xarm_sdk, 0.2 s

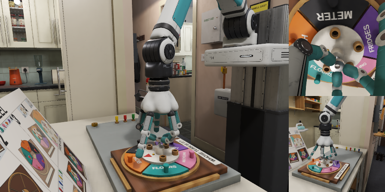R 576 194 98, 1 0 -100, -77 64 0, 19, tips 0 -17 131, 96 -31 143, 11 14 132, -10 14 131, -95 -31 143. Base. Camera 827 670 319, -39 -90 -16, -92 40 -3
arm.set_servo_cartesian([575.8, 194.2, 97.8, -179.9, 0.3, -130.0])
arm.set_gripper_position(100)
arm.move_thumb(0.0, -16.7, 131.3)
arm.move_index(95.9, -30.9, 142.5)
arm.move_middle(10.7, 14.3, 131.5)
arm.move_ring(-9.9, 14.2, 131.3)
arm.move_little(-95.1, -31.1, 143.1)
base.move(0.0, 0.0, 0.0)

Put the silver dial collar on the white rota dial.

arm.set_servo_cartesian([576.5, 194.2, 93.3, -179.9, 0.3, -130.0])
arm.set_gripper_position(20)
arm.move_thumb(0.0, -1.3, 118.3)
arm.move_index(95.8, -30.9, 142.6)
arm.move_middle(0.8, 0.9, 119.0)
arm.move_ring(-1.4, 1.6, 119.6)
arm.move_little(-100.3, -32.5, 139.5)
base.move(0.0, -0.2, 0.0)
